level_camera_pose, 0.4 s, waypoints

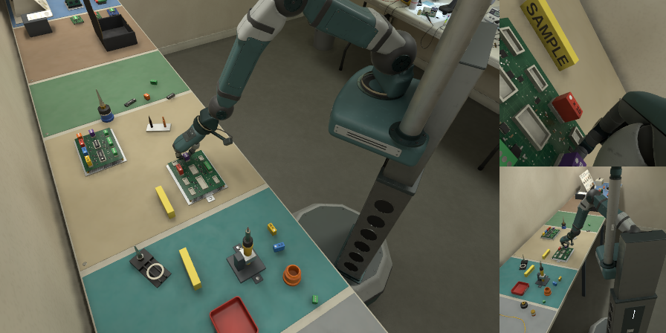R -207 809 764, -18 94 28, -87 -2 -49, 2, tips 14 34 123, 16 58 124, 7 45 62. Base. Camera 849, 1 75 66, 100 -1 0
R448702441482594528413498451002t500500500i500500500m500500500 B500500500

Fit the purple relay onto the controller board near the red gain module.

R449702441484595528413500451000t507540478i509462476
